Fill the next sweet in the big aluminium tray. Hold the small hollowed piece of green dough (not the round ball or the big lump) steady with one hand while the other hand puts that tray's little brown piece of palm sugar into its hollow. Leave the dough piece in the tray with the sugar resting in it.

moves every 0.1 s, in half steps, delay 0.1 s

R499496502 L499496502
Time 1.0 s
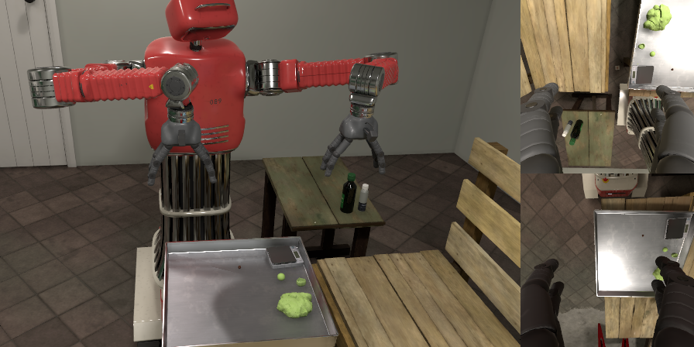C527 R462640515500600500598500519126t518426647i518574647m482574647r482426647e382593533 L570639538500600500402500481126t518574647i518426647m482426647r482574647e598593614

hold
hold
hold
hold
hold
R499498502
L499498502
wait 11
R505498504t500504500i500496500m500496500r500504500 L499498497500494500500t500496500i500504500m500504500r500496500
R511498506t500507500i500493500m500493500r500507500 L496498492500488500500t500493500i500507500m500507500r500492500
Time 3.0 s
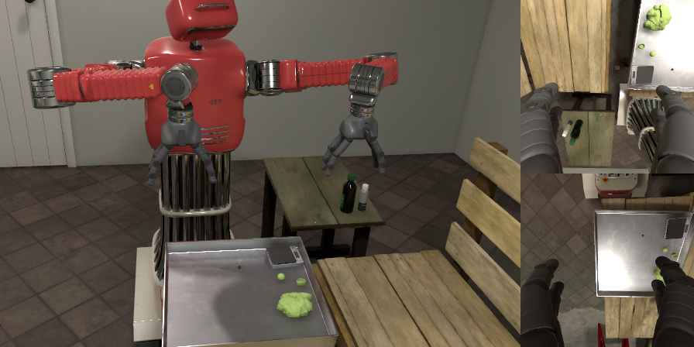C527 R462640515500600500598500519126t518427647i518573647m482573647r482427647e383593533 L570640538500600500402500479126t518573647i518427647m482427647r482573647e597592614

R518502508t500510500i500490500m500490500r500510500 L492500487502480501500t500490500i500510500m500510500r500490500
R524506512t500510500i500490500m500490500r500510500 L486504483502472501500t500490500i500510500m500510500r500490500
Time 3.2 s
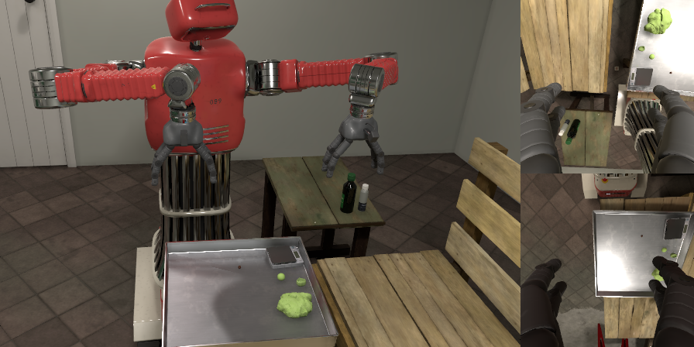C527 R464640516500600500598500519114t518435647i518565647m482565647r482435647e384593533 L569640536500600501404500470114t518565647i518435647m482435647r482565647e597592613

R533512517500502500500t500509500i500490500m500490500r500510500 L484512476502466501500t500491500i500511500m500511500r500490500
R538520518t500507500i500489500m500489500r500511500 L481520473504464501500t500493500i500511500m500511500r500489500
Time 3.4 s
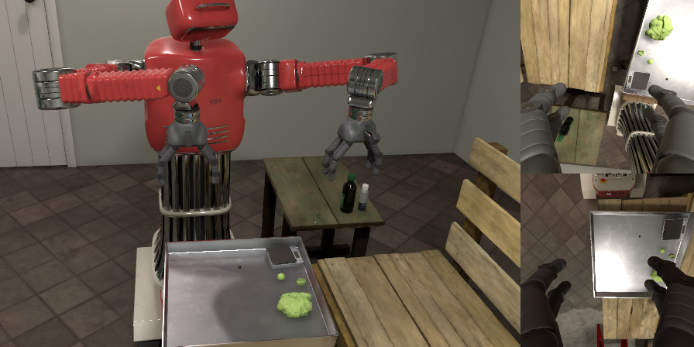C527 R467641517500600500598500519105t518440647i518560647m482560647r482440647e387594532 L567641534499600502408500461105t518560647i518440647m482440647r482560647e596592610

R543532518t500505500i500489500m500489500r500511500 L479530468504462501500t500495500i500511500m500511500r500489500
R546542521502500501500t500505500i500489500m500489500r500511500 L475538465501462503500t500495500i500511500m500511500r500489500
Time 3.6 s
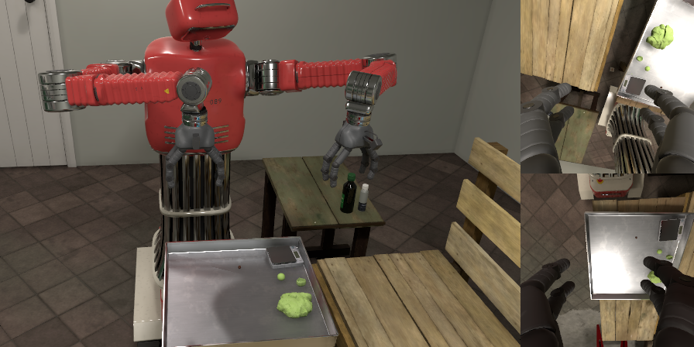C527 R472646519500600500598500518092t518444647i518552647m482552647r482448647e391595532 L565645530498600503416500446092t518556647i518448647m482448647r482552647e594592606

R547552523t500506499i500489498m500489498r500511498 L473546464501460503500t500494500i500511498m500511498r500489498
R550558522500502500500t500507500i500489494m500489494r500511494e541524496 L473552466501460503500t500493499i500511493m500511493r500489493e482508463
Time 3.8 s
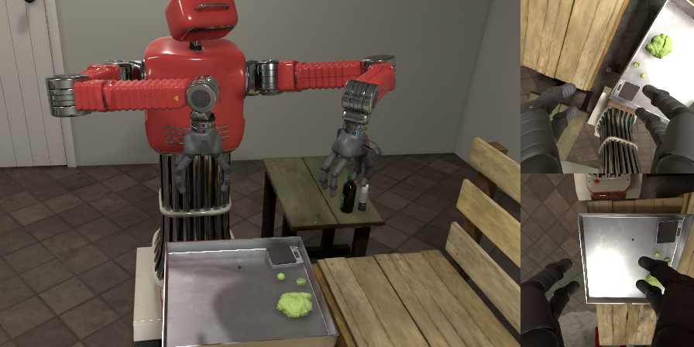C527 R476650521499600501598500518084t518447647i518547647m482547647r482453647e395598531 L563649527497600504422500438084t518553647i518453646m482453646r482547646e592593602

R546562521t500508499i500489489m500489489r500511489e539526497 L473558466501460503500t500492500i500511489m500511489r500489489
R542562520501502498500t500509497i500490486m500490486r500510486e540528498 L476558469501462503500t500491497i500511486m500511486r500489486
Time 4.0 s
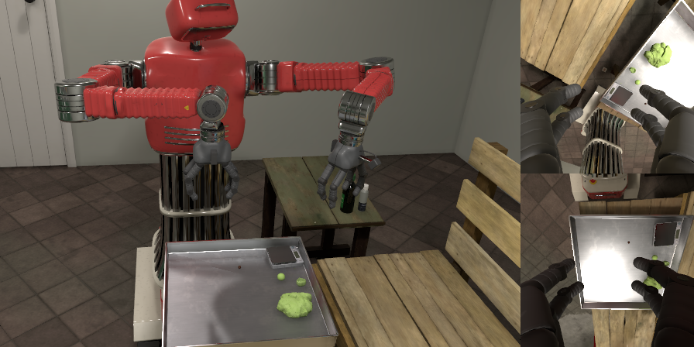C527 R481657523499600501598501517072t518452647i518539641m482539641r482461641e400600531 L560655523496600504432500427071t518549646i518461641m482461641r482539641e591594598

R540566519t500509494i500496493m500496493r500504493 L477562472501462503500t500491494i500504493m500504493r500496493
R537568516t500509491i500496494m500496494r500504494 L479564474501462503500t500491491i500504494m500504494r500496494
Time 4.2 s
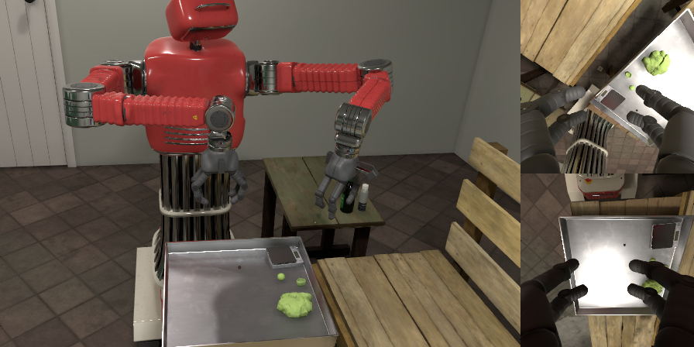C527 R486664525500600502599500517060t518458644i518534633m482534633r482466633e404604531 L557662520494600504443500418059t518542644i518467633m482467633r482533633e589596594

R533568515500500500500t500509488i500497497m500497497r500503497 L480564477501462503500t500491489i500503498m500503498r500497498
R533572517t500509491i500499500m500499500r500501500 L481566479501460504500t500493492i500503498m500503498r500497498
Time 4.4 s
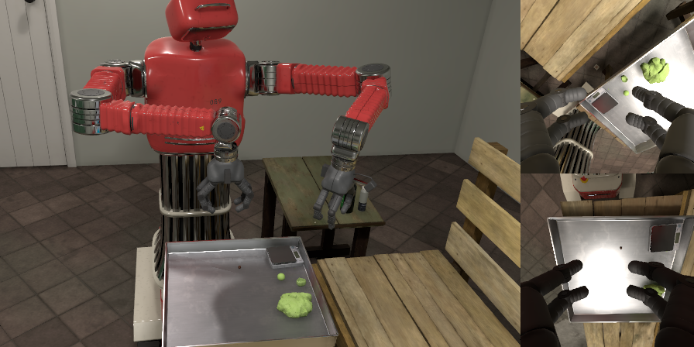C527 R490673527499600502599500517050t518466635i518531631m482531631r482469631e408608531 L555671517492600504458501409050t518535636i518469631m482469631r482531631e587599591

R529572515500502500500t500509499i500491497m500491497r500509497 L483566482499462504500t500497495
R527574513t500496504i500500499m500500499r500500499 L484568484499462504500t500499497
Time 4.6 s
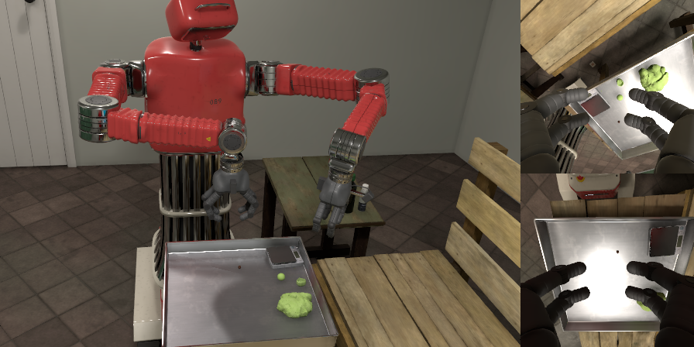C527 R492680528499600502599500517045t518469633i518531632m482531632r482469632e411613531 L553677515491600503468500405047t518533633i518469631m482469631r482531631e586603589

R524570512t500498499i500500499m500500499r500500499e527538506 L487566488499462502500t500498498
R518570510503500499500t500501496i500501500m500501500r500499500e523536507 L488566490501462503500t500499502i500503499m500503499r500497499
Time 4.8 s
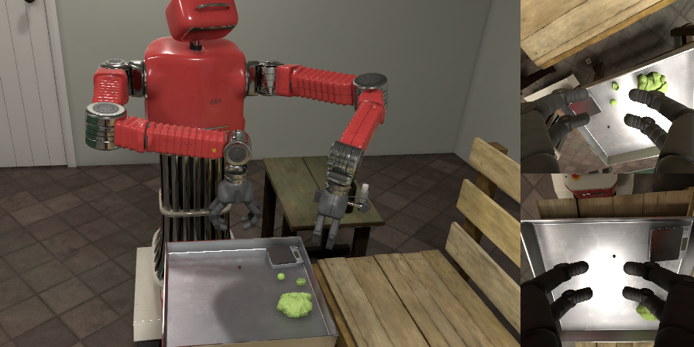C527 R495687529499600502599500516047t518466636i518529630m482529630r482471630e414617532 L552684514490599502481500402047t518533632i518469631m482469631r482531631e585606588

R515564507t500503494i500501500m500501500r500499500 L491562495501462504500t500496501i500508497m500508497r500492497
R511558506500502500500t500502497i500501500m500501500r500499500 L492556498499464504500t500499499i500499500m500499500r500501500
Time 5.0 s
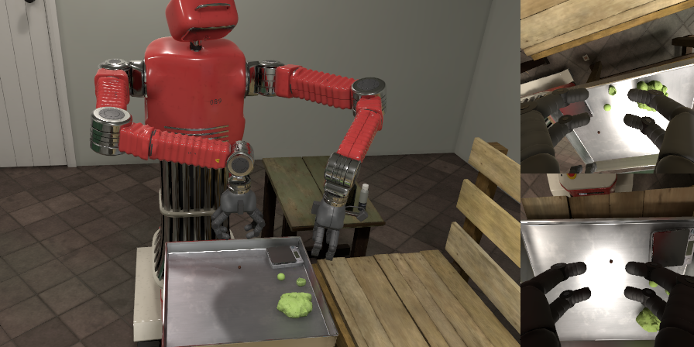C527 R497696530500600504599500516044t518470631i518529630m482529630r482471630e416621533 L551693513487599501498501400041t518530633i518474629m482474629r482526629e584609586

R507550504t500500499 L496546501497470503500i500497501m500497501r500503501
R503542503 L496538501499476502500e497512497
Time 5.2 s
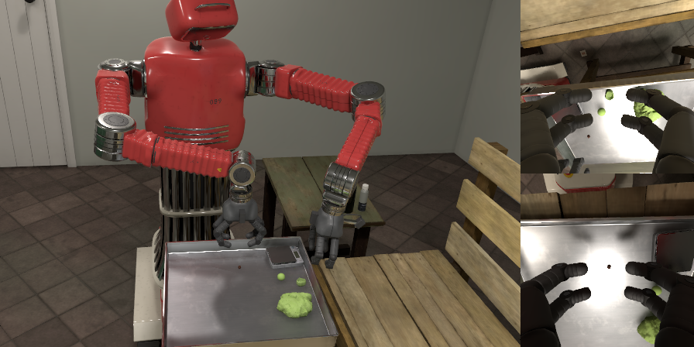C527 R498700530499600503599500515045t518470630i518530630m482530630r482470630e418624533 L550696513487599499506500400043t518530631i518471630m482471630r482529630e585611586

R501534503 L497532501499482502500t500500499
R503526503 L498524499500490500500
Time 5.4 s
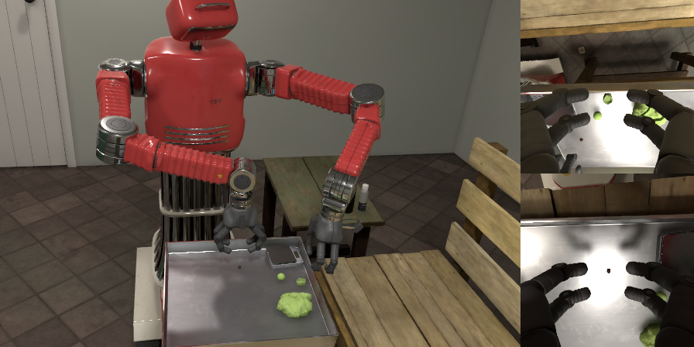C527 R498704530499600503599500515045t518469631i518530630m482530630r482470630e418627534 L550700512486599498513500401045t518531631i518470631m482470631r482530631e584612586

R501518503 L501516503500496500500
R500510500 L499508502
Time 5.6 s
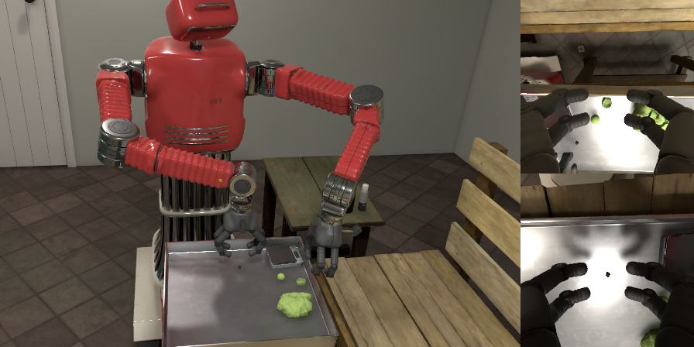C527 R498707530499600503599500515045t518469631i518530630m482530630r482470630e419628534 L550703512486599498515500401045t518530631i518469631m482469631r482531631e584613585

L499504502
hold
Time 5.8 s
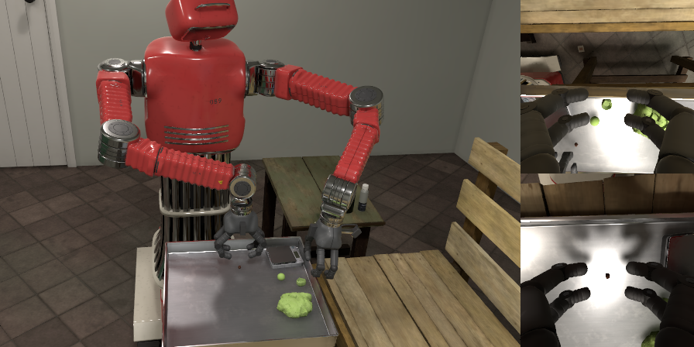C527 R498708530499600503599500515045t518469631i518530630m482530630r482470630e419629534 L550703512486599498515500401045t518530631i518469631m482469631r482531631e584614585

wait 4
R499494502 L499494502
L499492502
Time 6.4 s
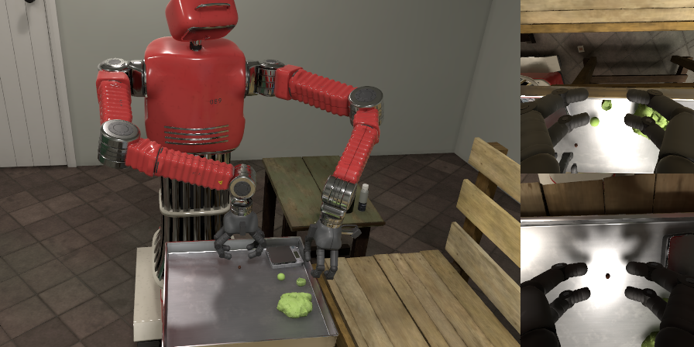C527 R498707530499600503599500515045t518469631i518530630m482530630r482470630e419629534 L550703513486599498515500401045t518530631i518469631m482469631r482531631e584614585

hold
L499496502
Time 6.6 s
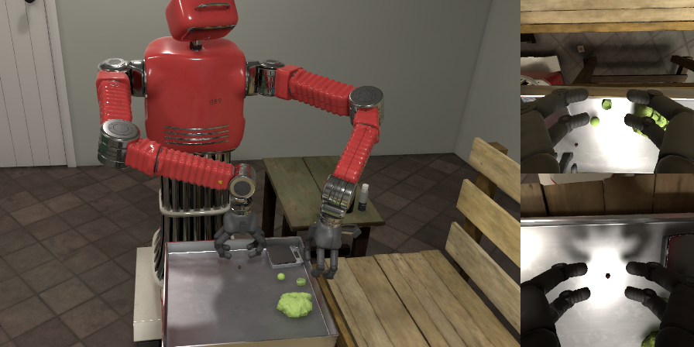C527 R498707530499600503599500515045t518469631i518530630m482530630r482470630e419628534 L550703513486599498515500401045t518530631i518469631m482469631r482531631e584614586

R499498502
Rt500503500i500498500m500498500r500502500 L499500502t500497500i500502500m500502500r500498500
R499506502t500507500i500495500m500495500r500505500 L497510501t500494500i500505500m500505500r500495500
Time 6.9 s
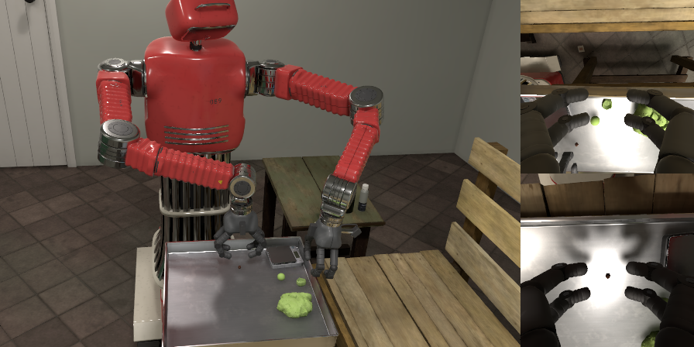C527 R498707530499600503599500515043t518471631i518530630m482530630r482470630e419628534 L550703513486599498515500401043t518529631i518470631m482470631r482530631e584614586

R501516503t500509500i500492500m500492500r500508500 L494522500
R501526504502500501500t500509500i500490500m500490500r500510500 L492538500498498499500t500496500i500505500m500505500r500495500
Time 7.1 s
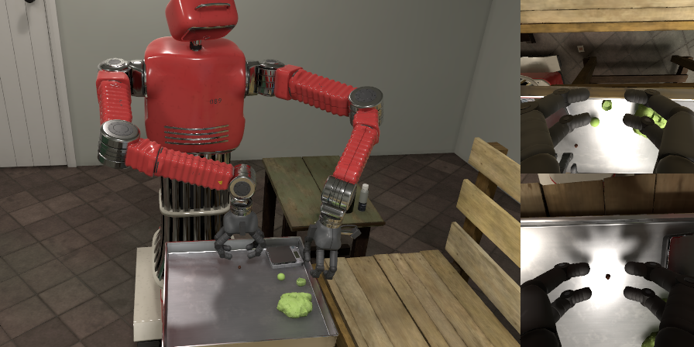C527 R498710530499600503599500515032t518477631i518525630m482525630r482475630e419630535 L549706512486599498515500401035t518525630i518474631m482474631r482526631e583615585

R499530504t500499499i500498499m500498499r500502499 L490544499t500498500i500504500m500504500r500496500
R499530502t500496500i500499500m500499500r500501500 L491544501
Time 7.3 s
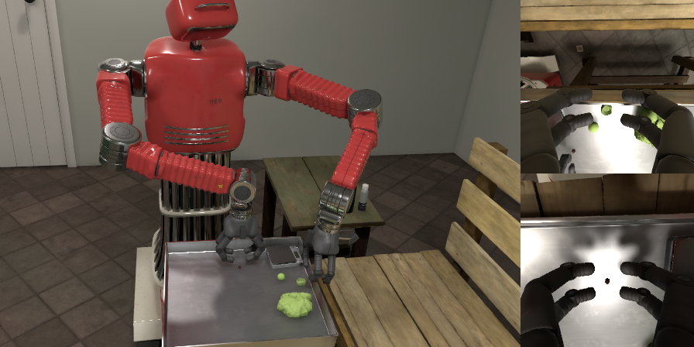C527 R498713531499600504599500515027t518479630i518522630m482522630r482478630e419632535 L548711512486599498516500401033t518524631i518475631m482475631r482525631e582618584

R499526502t500498500i500498500m500498500r500502500 L494536500t500501500i500503499m500503499r500497499
R499516502t500503501i500496501m500496501r500504501 L496526501i500501500m500501500r500499500
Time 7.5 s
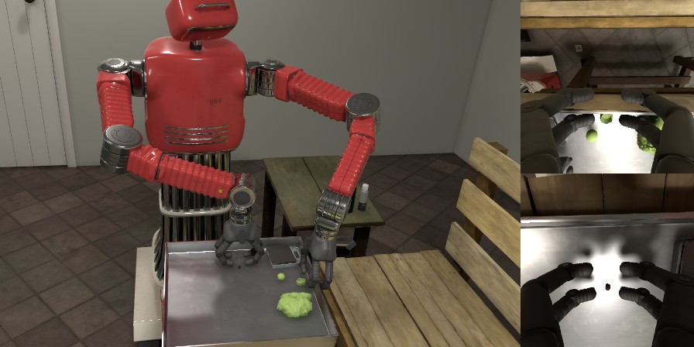C527 R498716531499600504599500515031t518475630i518522630m482522630r482478630e420634536 L548715512486599497516500401031t518524631i518477631m482477631r482523631e581620583

R499510502t500506500 L496514501i500501500m500501500r500499500
Rt500502499i500498499m500498499r500502499e503498499 L497504501t500498499i500504499m500504499r500496499
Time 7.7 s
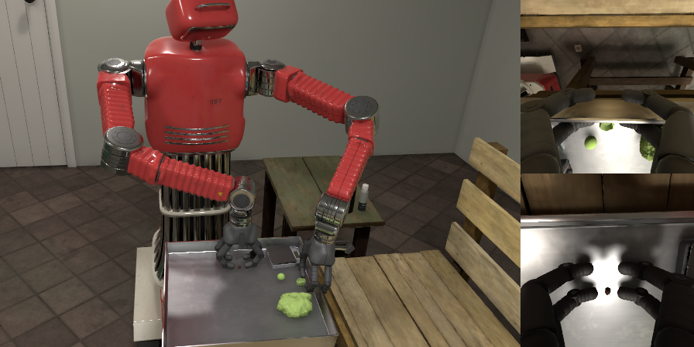C527 R498717531499600504599500515024t518480631i518519631m482519630r482481630e420634536 L547717512486599497516499401031t518525631i518478630m482478630r482523630e581621583

Rt500503498i500495497m500495498r500505498 Lt500498500i500499500m500499500r500501500
Rt500503498 Li500499500m500499500r500501500
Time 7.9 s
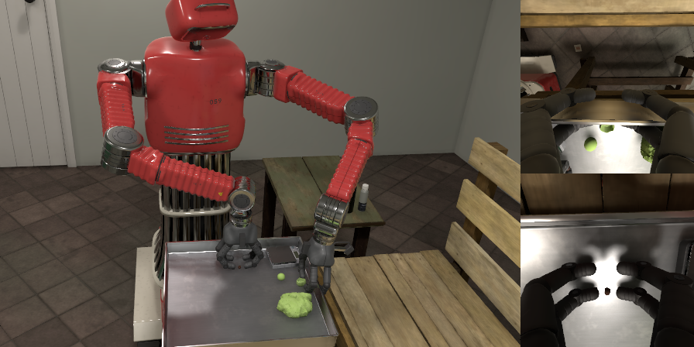C527 R498717531499600504599500515021t518480629i518517629m482517629r482483629e420634536 L547717512486599497516500401028t518523630i518479630m482479630r482521630e581621583

Rt500503499
Rt500502500i500498500m500498500r500502500 Lt500499500i500502500m500502500r500498500
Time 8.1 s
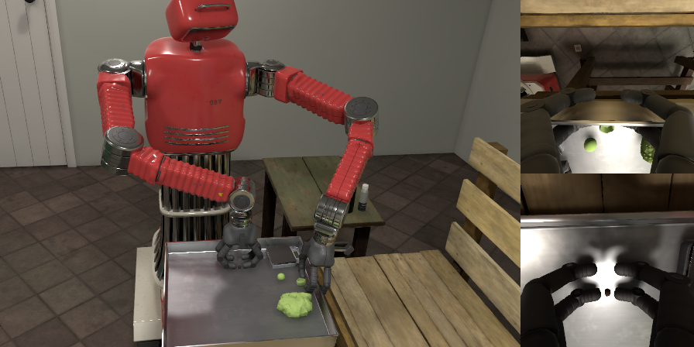C527 R498717531499600504599500515017t518482629i518515628m482515628r482485628e420634536 L547717512486599497516499401029t518523630i518478630m482478630r482523630e581621583

Rt500502500i500498500m500498500r500502500 Lt500495500i500504500m500504500r500496500
Ri500497500m500497500r500503500 Li500505500m500505500r500496500
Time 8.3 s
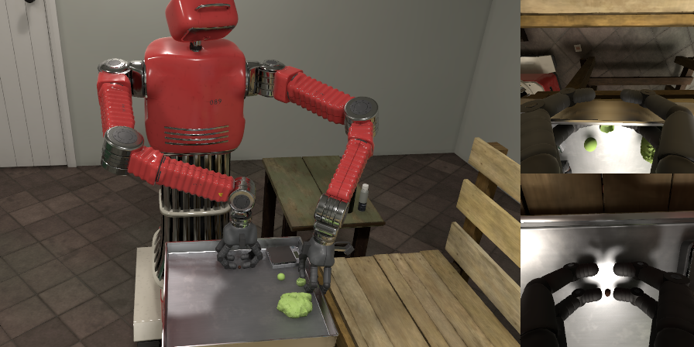C527 R498717531499600504599500515016t518483629i518514628m482514628r482486628e420634536 L547717512486599497516499401026t518522630i518479630m482479630r482521630e581621583

Rt500502500i500497500m500497500r500503500 Lt500496500i500504500m500504500r500496500
Rt500502500i500497500m500497500r500503500 Lt500497500i500504500m500504500r500496500
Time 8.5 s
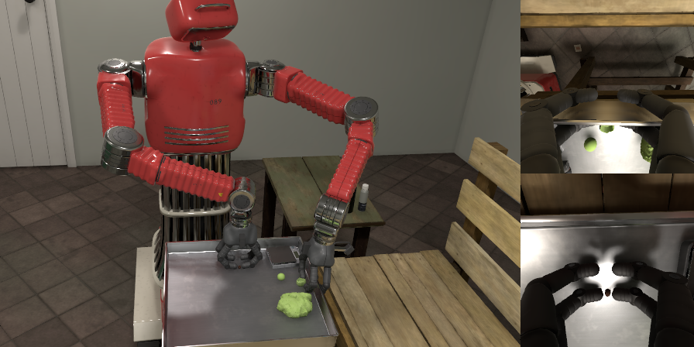C527 R498717531499600504599500515013t518484629i518513628m482512628r482488628e420634536 L547717512486599497516499401020t518518630i518482630m482482630r482519630e581621583

Rt500503500
Rt500503500i500497500m500498500r500502500 Lt500502500i500501500m500501500r500499500
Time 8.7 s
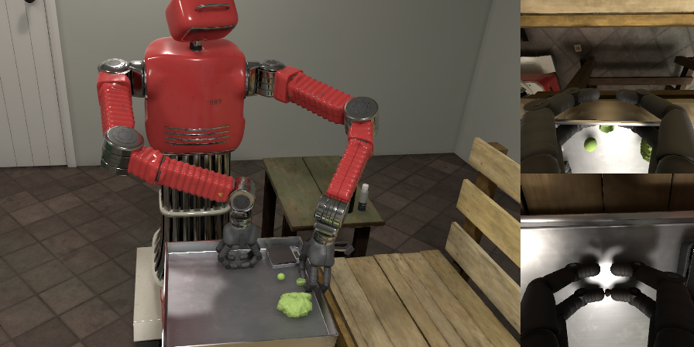C527 R498717531499600504599500515010t518486629i518511628m482511628r482489628e420634536 L547717512486599497516499401017t518517630i518484630m482484630r482516630e581621583

Rm500498500r500502500 Lt500499499i500504499m500504499r500496499
Rt500502500i500497500m500497500r500503500 Lt500500501i500501500m500501500r500499500
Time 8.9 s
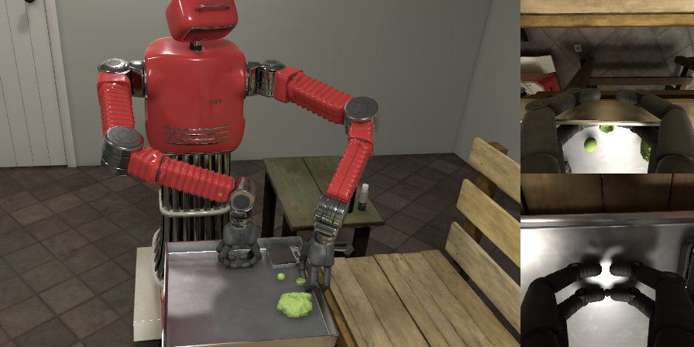C527 R498717531499600504599500515006t518487629i518510628m482510628r482490628e420634536 L547717512486599497516499401017t518518630i518485630m482485630r482516630e581621583

Rt500502500m500497500 Lt500499500
Rt500502500i500498500m500497500r500503500 Lt500497499i500503499m500503499r500497499
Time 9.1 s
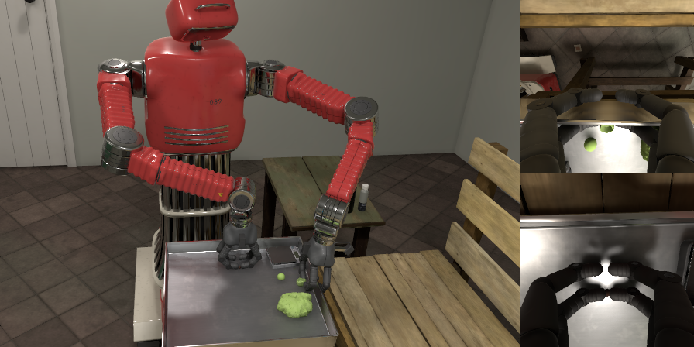C527 R498717531499600504599500515004t518488629i518508628m482510629r482490629e420634536 L547717512486599497516499401015t518517631i518486630m482486630r482515630e581621583

Rt500502500i500498500m500496499r500504499 Lt500498500i500499501m500499501r500501501
Lr500501501
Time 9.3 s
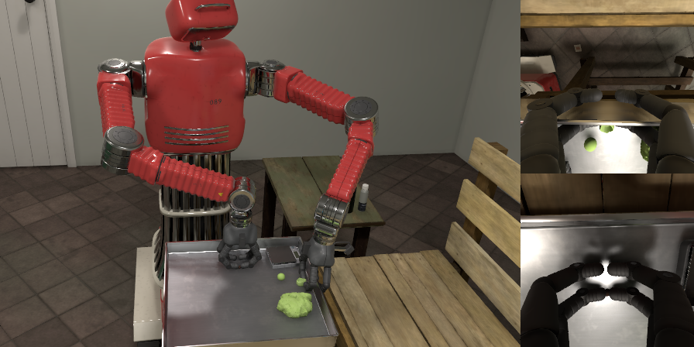C527 R498717531499600504599500515001t518490629i518507628m482510629r482490629e420634536 L547717512486599497516499401012t518515630i518486630m482486630r482514630e581621583

hold
hold
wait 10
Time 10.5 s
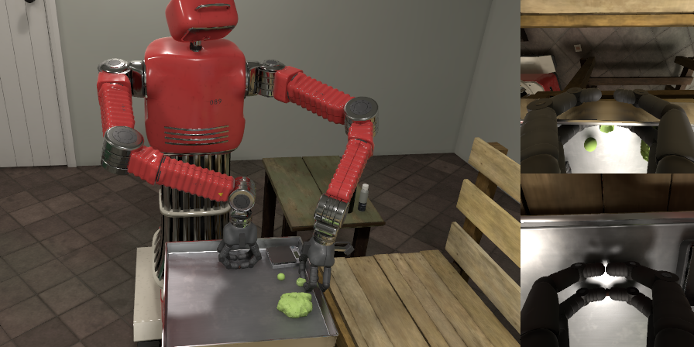C527 R498717531499600504599500515000t518490629i518506628m482510629r482490629e420634536 L547717512486599497516499401014t518515631i518485631m482485631r482515631e581621583

hold
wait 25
R500494500
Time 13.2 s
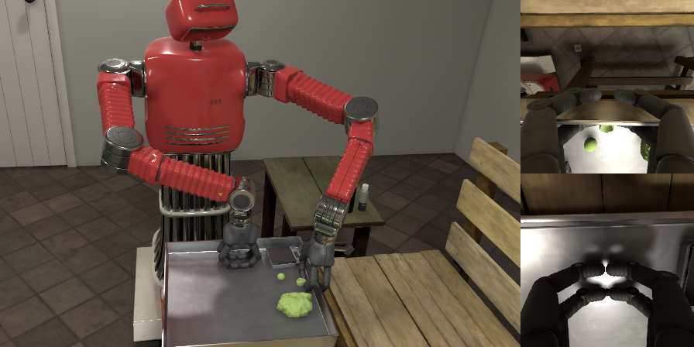C527 R498717531499600504599500515000t518490629i518506628m482510629r482490629e420634536 L547717512486599497516499401014t518515631i518485631m482485631r482515631e581621583

R500488500
R499478502
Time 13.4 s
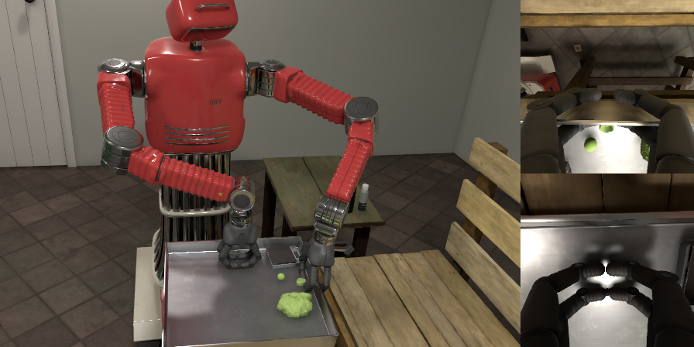C527 R498716531499600504599500515000t518490629i518506628m482510629r482490629e420633536 L547717512486599497516499401014t518515631i518485631m482485631r482515631e581621583

R499472502
R499472502
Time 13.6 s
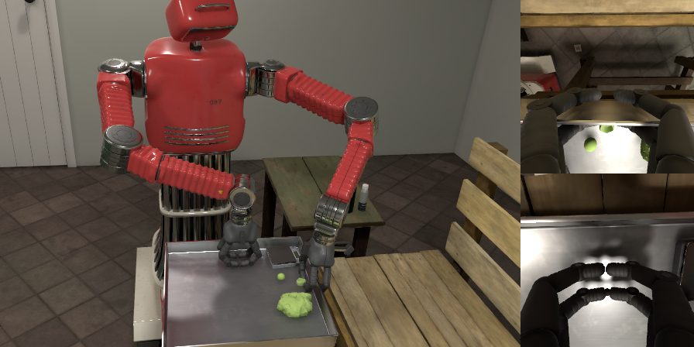C527 R498713531499600504599500515000t518490629i518506628m482510629r482490629e419632535 L547717512486599497516499401014t518515631i518485631m482485631r482515631e581621583

R499476502
R500484500
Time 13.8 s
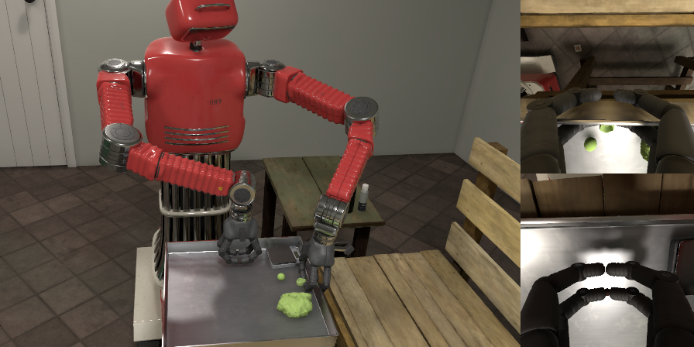C527 R498711531499600504599500515000t518490629i518506628m482510630r482490629e419631535 L547717512486599497516499401014t518515631i518485631m482485631r482515631e581621583

R500492500
hold
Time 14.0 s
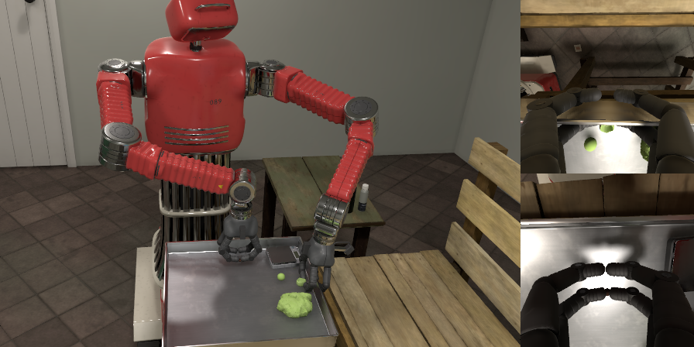C527 R498711531499600504599500515000t518490629i518506628m482510630r482490629e419631535 L547717512486599497516499401014t518515631i518485631m482485631r482515631e581621583

hold
R500492500504506495500
R502488501509512492500
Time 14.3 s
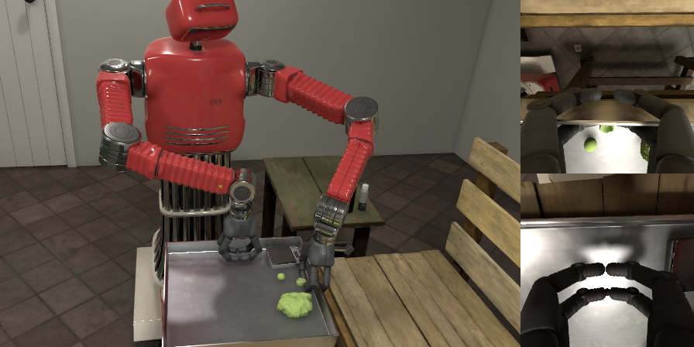C527 R498711531499600504599500515000t518490629i518506628m482510630r482490629e418631535 L547717512486599497516499401014t518515631i518485631m482485631r482515631e581621583

R503482499517522486500
R507476498522530482500
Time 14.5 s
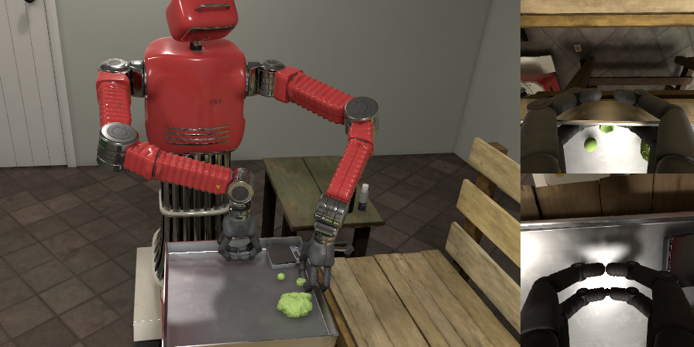C527 R499709531505599510600494507000t518490629i518506628m482510630r482490629e416632534 L547717512486599497516499401014t518515631i518485631m482485631r482515631e581621583

R511468491526536479500
R519466487528536477500e469512499
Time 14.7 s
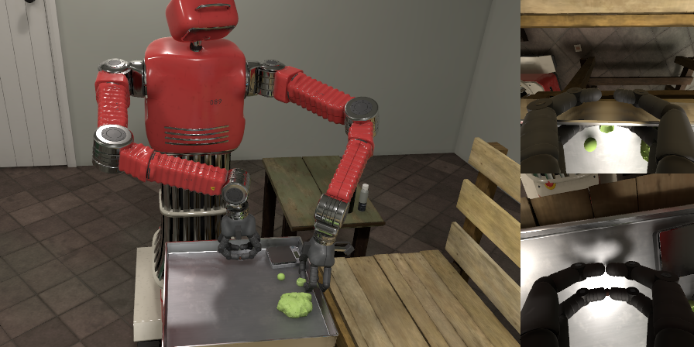C527 R499707531512598516599488497000t518490629i518506628m482510630r482490629e412634534 L547717512486599497516499401014t518515631i518485631m482485631r482515631e581621583

R526468483530538478500
R531472480531538476500
